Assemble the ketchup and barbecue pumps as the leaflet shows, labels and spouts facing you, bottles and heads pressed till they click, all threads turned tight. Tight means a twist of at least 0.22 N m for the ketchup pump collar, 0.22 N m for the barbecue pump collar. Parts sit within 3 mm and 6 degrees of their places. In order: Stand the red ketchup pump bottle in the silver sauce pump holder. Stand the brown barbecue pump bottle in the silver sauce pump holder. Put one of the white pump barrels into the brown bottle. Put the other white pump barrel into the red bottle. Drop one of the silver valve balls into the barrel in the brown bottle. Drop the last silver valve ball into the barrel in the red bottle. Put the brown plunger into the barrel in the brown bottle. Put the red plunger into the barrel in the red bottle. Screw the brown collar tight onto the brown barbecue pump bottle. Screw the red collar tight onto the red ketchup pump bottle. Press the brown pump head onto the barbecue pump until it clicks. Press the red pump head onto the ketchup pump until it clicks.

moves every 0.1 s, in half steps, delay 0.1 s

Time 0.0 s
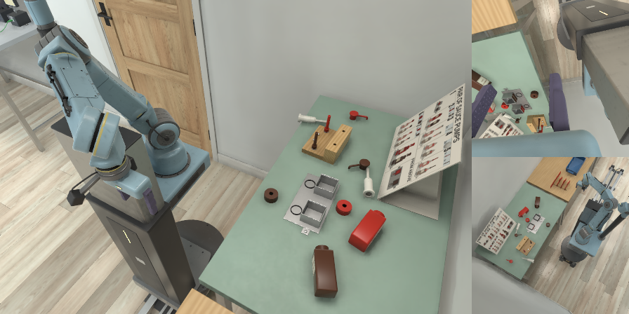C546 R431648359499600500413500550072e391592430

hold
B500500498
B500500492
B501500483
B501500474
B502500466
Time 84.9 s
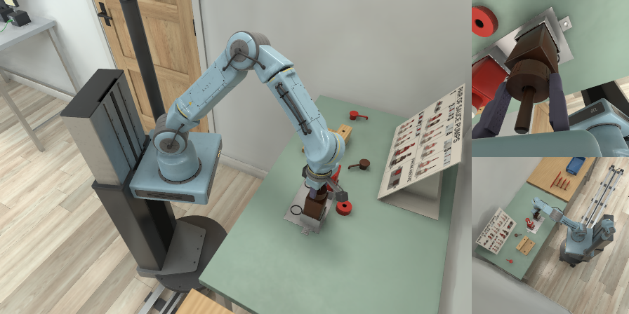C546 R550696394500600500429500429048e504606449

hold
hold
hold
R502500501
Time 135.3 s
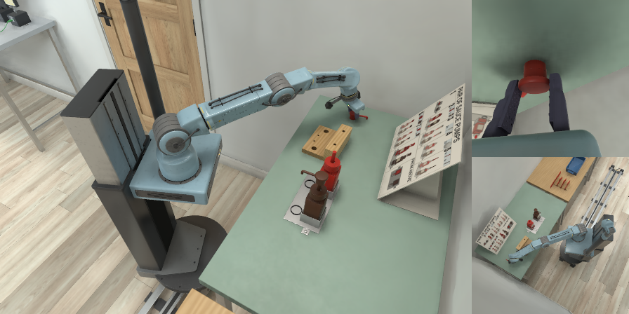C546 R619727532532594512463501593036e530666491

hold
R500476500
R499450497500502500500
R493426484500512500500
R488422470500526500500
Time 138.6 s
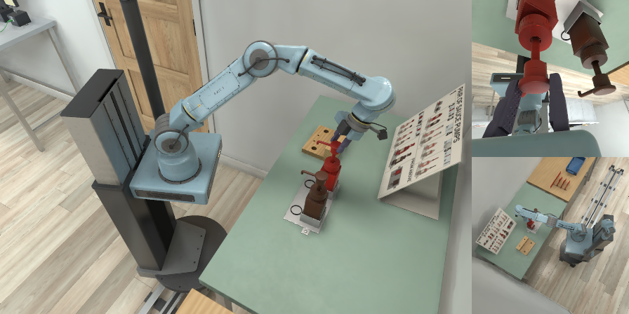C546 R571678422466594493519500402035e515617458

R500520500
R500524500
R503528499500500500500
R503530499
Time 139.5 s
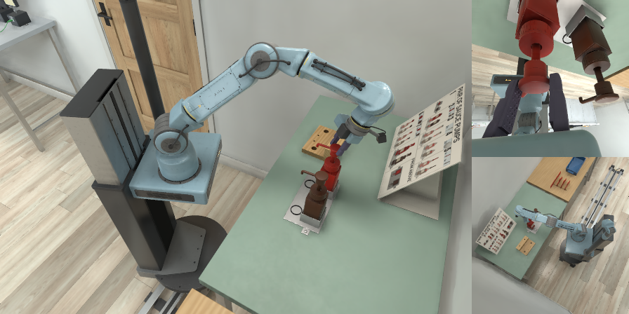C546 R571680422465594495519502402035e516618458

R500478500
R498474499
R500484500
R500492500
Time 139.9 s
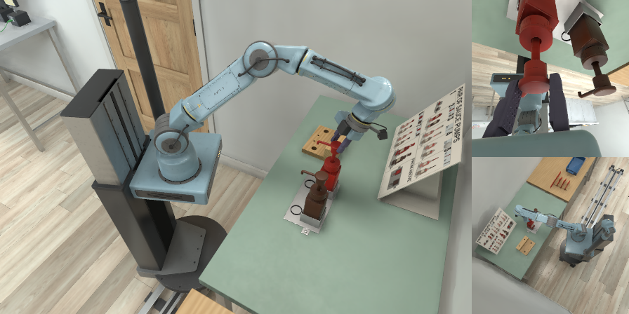C546 R571676422466594494519500402035e515617458

R500496500
hold
hold
R500510500
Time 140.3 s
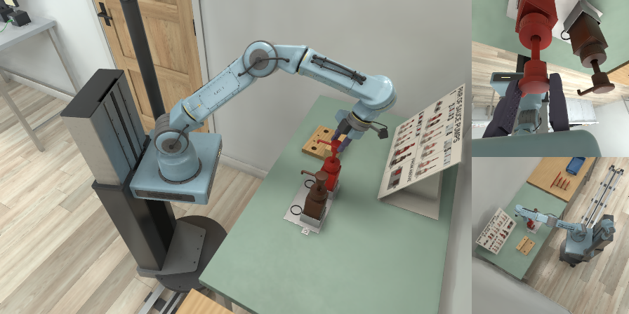C546 R571676422466594494519500402035e515617458

R500524500e502502494
R500526500
R500514500500500500513
R500506500
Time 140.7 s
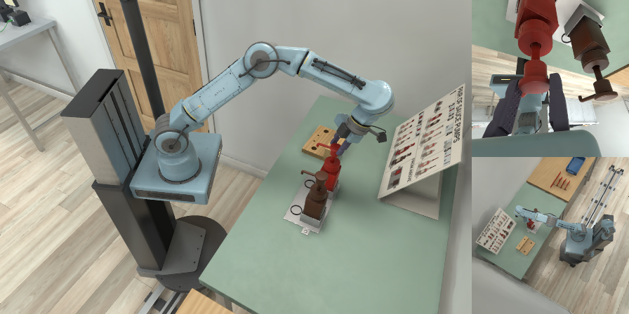C546 R571680422466594494519500402035e515617458

R500502500
hold
hold
R501498496
R501490492500500500523
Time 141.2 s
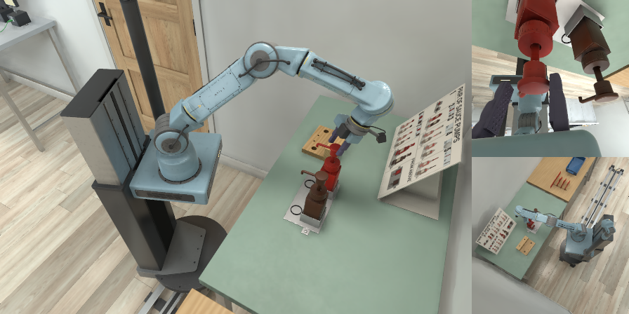C546 R571680422466594494519500402049e515617457

R501448492
R501404496
R500386500
R500396500
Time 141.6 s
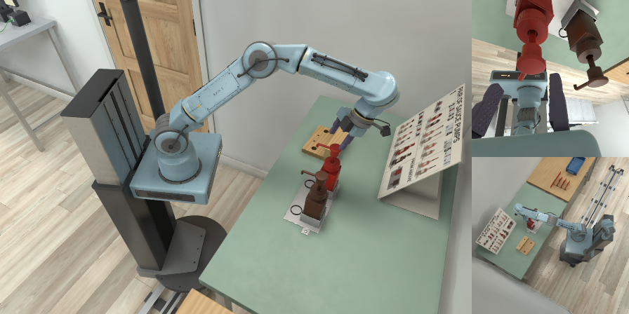C546 R571669421466594494519500402069e514615456

R500436500
hold
hold
R500500500
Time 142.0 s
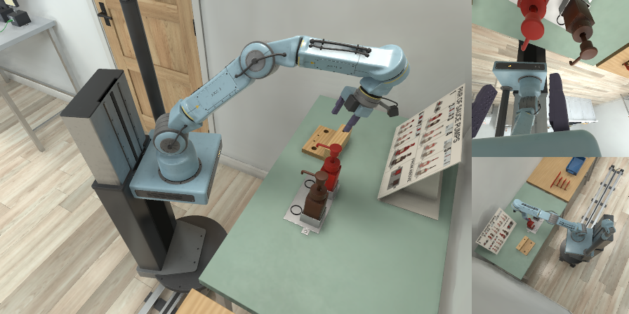C546 R571655421466594494519500402072e513614453

hold
hold
hold
hold
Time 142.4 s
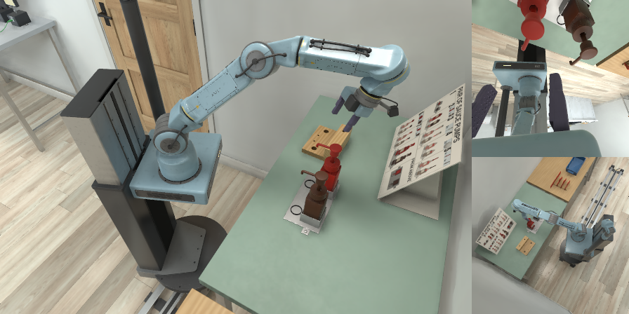C546 R571655421466594494519500402072e513614453

hold
hold
hold
hold
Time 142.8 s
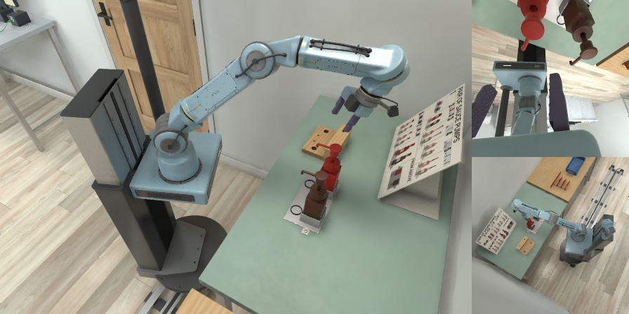C546 R571655421466594494519500402072e513614453

hold
hold
hold
hold
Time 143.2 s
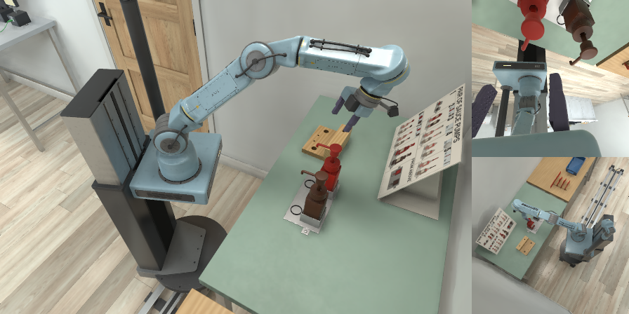C546 R571655421466594494519500402072e513614453

done
